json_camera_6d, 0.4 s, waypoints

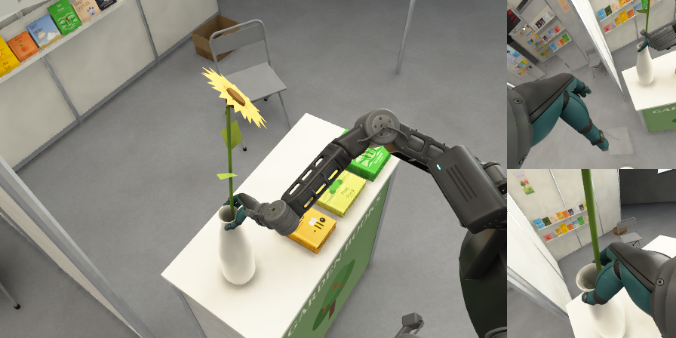R -79 145 1254, -68 52 51, -9 -75 65, 47, tips 12 15 124, 20 75 125, 3 80 126, -13 80 121. L 134 352 748, 8 60 80, 94 22 -26, 96, tips 15 12 123, 21 -106 124, 4 -106 125, -13 -107 122. Base. Camera 2452, -10 -63 -77
{"right": {"position": [-0.079, 0.145, 1.254], "rotation": [-0.726, -0.395, -0.563, -0.093, -0.755, 0.650], "gripper": 0.047, "thumb": [0.012, 0.015, 0.124], "index": [0.020, 0.075, 0.125], "middle": [0.003, 0.080, 0.126], "ring": [-0.013, 0.080, 0.121]}, "left": {"position": [0.134, 0.352, 0.748], "rotation": [0.329, -0.769, 0.549, 0.941, 0.218, -0.258], "gripper": 0.096, "thumb": [0.015, 0.012, 0.123], "index": [0.021, -0.106, 0.124], "middle": [0.004, -0.106, 0.125], "ring": [-0.013, -0.107, 0.122]}, "base": [0.000, 0.000, 0.000]}

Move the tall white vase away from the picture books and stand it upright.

{"right": {"position": [-0.057, 0.158, 1.212], "rotation": [-0.724, -0.360, -0.589, -0.160, -0.743, 0.650], "gripper": 0.032, "thumb": [0.018, 0.045, 0.117], "index": [0.020, 0.058, 0.122], "middle": [0.004, 0.069, 0.123], "ring": [-0.012, 0.075, 0.121]}, "left": {"position": [0.133, 0.352, 0.748], "rotation": [0.329, -0.769, 0.549, 0.941, 0.219, -0.257], "gripper": 0.096, "thumb": [0.015, 0.012, 0.123], "index": [0.021, -0.106, 0.124], "middle": [0.004, -0.106, 0.125], "ring": [-0.013, -0.107, 0.122]}, "base": [0.000, 0.000, 0.000]}
